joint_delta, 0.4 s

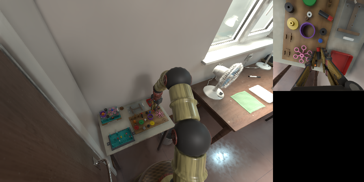R joints 9 39 30 78 0 34 51, 649 -101 32, -1 0 -100, 87 49 -1, 19. Torso joints 266. Camera 58 177 976, 66 -12 -74, -17 -99 0

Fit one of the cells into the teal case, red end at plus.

R500499501501500498501481
